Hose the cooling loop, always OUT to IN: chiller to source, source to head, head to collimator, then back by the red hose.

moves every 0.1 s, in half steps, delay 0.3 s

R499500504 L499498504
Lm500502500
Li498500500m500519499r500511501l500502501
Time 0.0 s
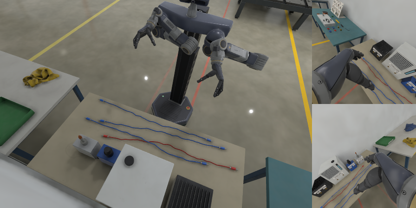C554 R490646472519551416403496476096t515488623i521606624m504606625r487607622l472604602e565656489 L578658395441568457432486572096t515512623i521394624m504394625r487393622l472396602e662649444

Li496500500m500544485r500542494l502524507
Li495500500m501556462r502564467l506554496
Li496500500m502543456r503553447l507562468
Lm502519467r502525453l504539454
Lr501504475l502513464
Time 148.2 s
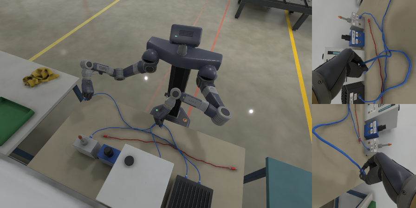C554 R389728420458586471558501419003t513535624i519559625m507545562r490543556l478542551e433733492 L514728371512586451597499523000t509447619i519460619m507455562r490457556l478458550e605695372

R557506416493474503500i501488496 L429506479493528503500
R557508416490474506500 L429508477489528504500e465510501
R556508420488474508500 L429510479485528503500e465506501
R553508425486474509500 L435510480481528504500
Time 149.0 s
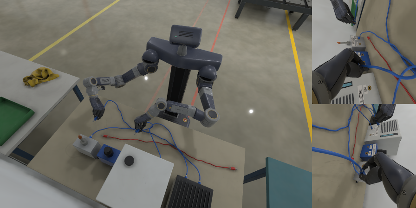C554 R413731383468578446585499447004t514534624i516560625m507545562r490543556l478542551e435736473 L481731361488578438598501482000t509447619i519461619m507455562r490457556l478458550e589699372

R523516441489486506500t502516495i502487496 L457516470487516503500
R514514454493490505500 L469514473491510502500
R508510465495494503500t502514495i502488496 L480512477494506501500
R503504478 L491508484498502502500t508489495i501508495
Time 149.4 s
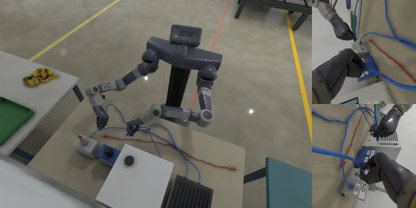C554 R420735368472569433592500461004t515534625i516560625m507545562r490543556l478542551e438737467 L469734355475569432594500466000t509447619i519461619m507455562r490457556l478458550e583702373

R502502490 L496504491t508492497i501506497
R503500497 Lt507500500i500498501
L500498500t507501501i499497502
R502498500 L502498500t507500501i499499501
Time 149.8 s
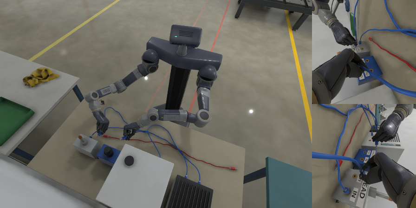C554 R420737362473567431593500464004t515534624i516560625m507545562r490543556l478542551e439736463 L465736351473567431593500464000t509448619i519460619m507455562r490457556l478458550e580704374

hold
hold
hold
hold
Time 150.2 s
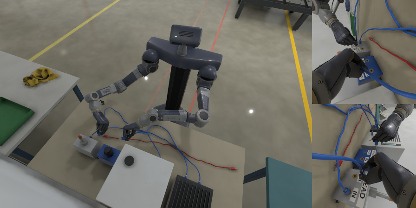C554 R420737362473567431593500464004t515534624i516560625m507545562r490543556l478542551e439736463 L465736350473567431593500464000t508449619i519459621m507455562r490457556l478458550e580704374

hold
L503498503
hold
L504498501
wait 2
R502514498500502500500
R501532496502504500500
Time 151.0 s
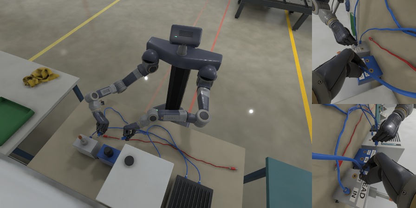C554 R420737362473567431593500464004t515534624i516560625m507545562r490543556l478542551e439736463 L465736350473567431593500464000t508449619i519459621m507455562r490457556l478458550e580704374

R499542494504506499500
R498540489504506499500
R499532487
R499520487502502500500
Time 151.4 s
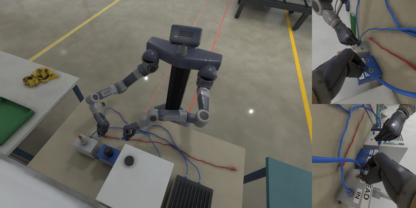C554 R419743361472568433592500461004t515534624i516560625m507545562r490543556l478542551e440739463 L465736350473567431593500464000t508449619i519459621m507455562r490457556l478458550e580704374

R498508491
R499502494
hold
hold
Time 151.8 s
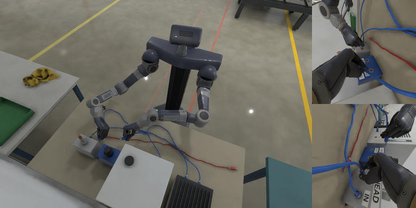C554 R418748358471570435591501460004t515534624i516560625m507545562r490543556l478542551e441739461 L465736350473567431593500464000t508449619i519459621m507455562r490457556l478458550e580704374

hold
R498496498
R497496493
R500496492
R499498494
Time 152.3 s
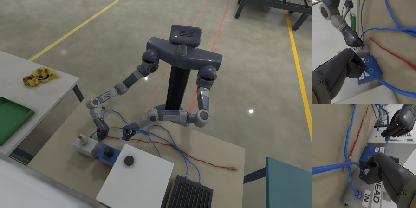C554 R418748357471570435591501460004t515534624i516560625m507545562r490543556l478542551e441739460 L465736350473567431593500464000t508449619i519459621m507455562r490457556l478458550e580704374

R499496494
R499496494
R499496494t501517494i502485495
Rt501520492i503483493
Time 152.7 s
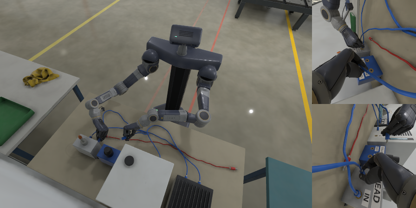C554 R417748355471570435591500460003t515534624i516560625m507545562r490543556l478542551e441737459 L465736350473567431593500464000t508449619i519459621m507455562r490457556l478458550e580704374

Rt501523491i504480492
Rt501525489i504477490
Rt502532485i504471486
R499498494t502534483i502469484
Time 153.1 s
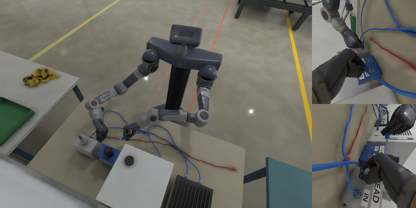C554 R417748355471570435592501460003t516535624i517560625m507545562r490543556l478542551e441737458 L465736350473567431593500464000t508449619i519459621m507455562r490457556l478458550e580704374

R497498487t503534483i502468483
R494496482
R492496482
R490496481
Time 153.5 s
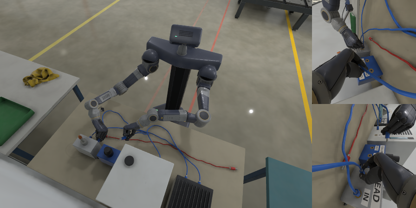C554 R416748354471570435591501460002t515536624i517559625m507545562r490543556l478542551e441736457 L465736351473567431593500464000t508449619i519459621m507455562r490457556l478458550e580704374

R490498481i505467483
R491500484
R491498486
hold
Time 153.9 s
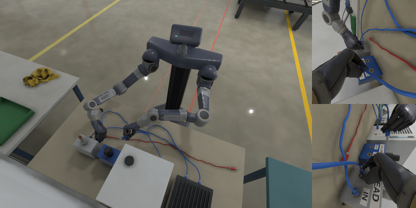C554 R416748352472570435592500460002t516536624i517560625m507545562r490543556l478542551e441734455 L466736351473567431593500464000t508449619i519459621m507455562r490457556l478458550e580704374

hold
R497500493
R502500500
R505502503
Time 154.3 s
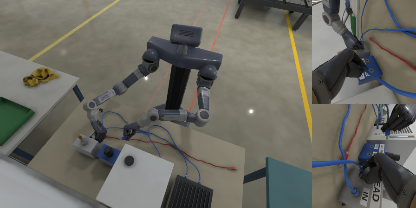C554 R416748352472571435592500460002t517536624i517560625m507545562r490543556l478542551e440733455 L466736351473567431593500464000t508449619i519459621m507455562r490457556l478458550e580704374

R509500506e497506512
R509500506
Rt505531485i505470485
Rt505533484i505469484
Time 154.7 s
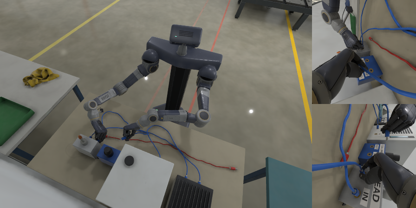C554 R416748353470570435591501459002t515535624i517559625m507545562r490543556l478542551e440735457 L465737350473567431593500464000t508449619i519459621m507455562r490457556l478458550e580704373

Rt506534483i506468483
hold
Rt504527488i504475488
R504498501t501510497i501491497 L497498503e496494501
R502498498t500499500i500501500 L489498504
Rt500498500i500502500 L481498504
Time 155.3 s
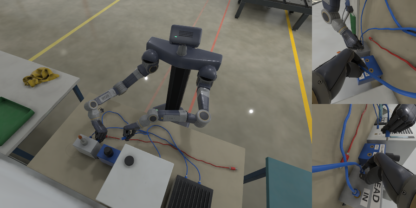C554 R416748353470570435591501459002t514535624i516559625m507545562r490543556l478542551e440736458 L465736350473567431593500464000t508449619i519459621m507455562r490457556l478458550e580704374

Rt500497500i500503500 L477498503
Rt500497500i500504500 L471498504
R502498500t500491500i499508500m500499505r500498504l501498502 L467498503
R501490504t500493500i499505500m500499506l501497503 L466498505
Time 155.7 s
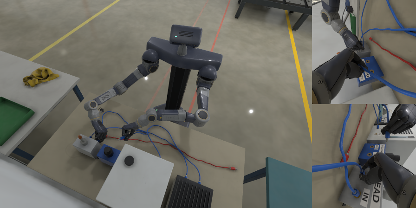C554 R416748353471570435591501459006t515532624i516561625m507545562r490543556l478542551e440735457 L462736351473567431593500464000t508449619i519459621m507455562r490457556l478458550e576703375

R502482509498498500500t500496500m500500507r500498507l500499504 L466498505
R498470520m500500506r500500504l500499503 L466498505
R489462530498500500500m500499505r500500503 L466498505
R476458544500504500500t501500500m500499504r500500502l501500502 L472498504
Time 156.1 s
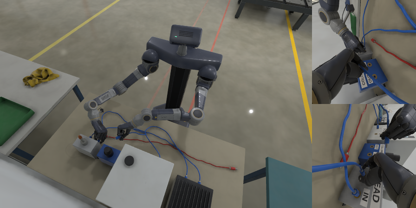C554 R416747353471570434592500460016t514525624i515568625m507544567r490541559l479539553e440735457 L454736351473567431593500464000t508449619i519459621m507455562r490457556l478458550e568703377

R465458556502508500500m500500502r500500502l501500502 L481498504e477492511
R465464556502510498500m500500502r500500502 L489498504e488494508
R469474549504510499500r500500502l500500502 L495498503
R476482538504508499500l500500502
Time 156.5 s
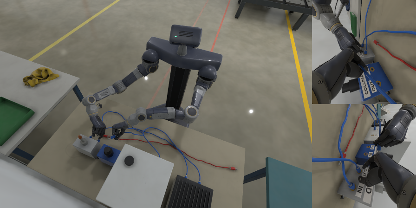C554 R412739361470569434591500458016t515525624i515568625m507543573r490541563l478539556e437734462 L447737352473567431593500464000t508449619i519459621m507455562r490457556l478458550e561702380

R482488529502506498500r500499501 L502498500
R489492520
R495494513502502500500
R499496506
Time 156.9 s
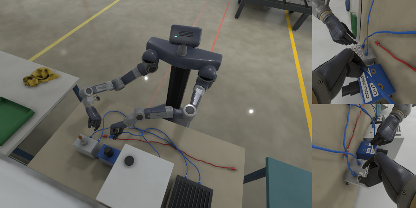C554 R405734371466571438588500452016t515525624i515568625m507543574r490541566l478539559e435733467 L445736352473567431593500464000t508449619i519459621m507455562r490457556l478458550e560702381

hold
hold
hold
hold
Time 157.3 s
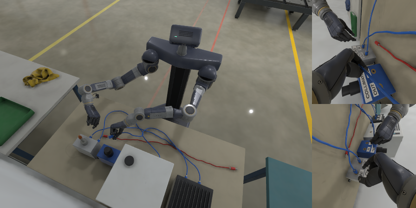C554 R403734373466572439587500451016t515525624i515568625m507543574r490540566l478539559e435732468 L445736352473567431593500464000t508449619i519459621m507455562r490457556l478458550e560702381

hold
hold
hold
hold
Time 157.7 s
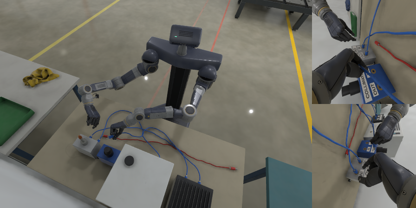C554 R403734373466572439587500451016t515525624i515568625m507543574r490540566l478539559e435732468 L445736352473567431593500464000t508449619i519459621m507455562r490457556l478458550e560702381

hold
hold
Lt508499500
L507500504
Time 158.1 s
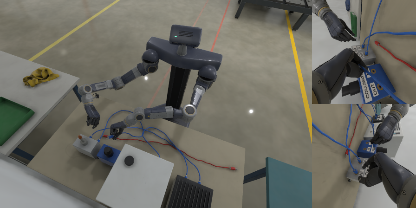C554 R403734373466572439587500451016t515525624i515568625m507543574r490540566l478539559e435732468 L445736352473567431593500464000t508449619i519459621m507455562r490457556l478458550e560702381

L519502508
L532508511
L546514514
L561522513
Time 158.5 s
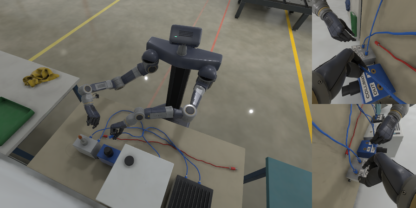C554 R403734373466572439587500451016t515525624i515568625m507543574r490540566l478539559e435732468 L446737352473567431593500464000t508449619i519459621m507455562r490457556l478458550e562702380

L574530510
L577538504t508497500i500501499
L574546498t508494499i501504498e566526488
L560550495t508492497i501506496
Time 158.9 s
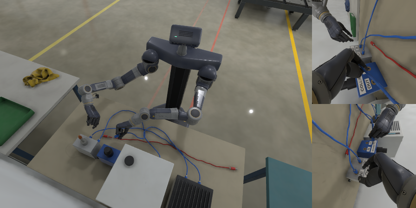C554 R403734373466572439587500451016t515525624i515568625m507543574r490540566l478539559e435732468 L457741355473567431593500464000t508449619i519459621m507455562r490457556l478458550e574706375

L544548497t508499500i500500501
L529542498i499500500
L519534498
L510524500
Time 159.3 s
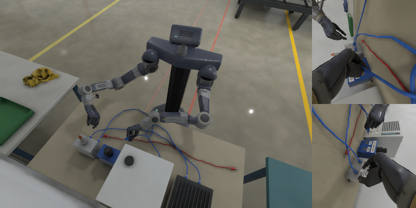C554 R403734373466572439587500451016t515525624i515568625m507543574r490540566l478539559e435732468 L471751354473567431593500464000t509448619i520460620m507455563r490457556l478458550e587713374

L506516499
L504508499
hold
L503498503
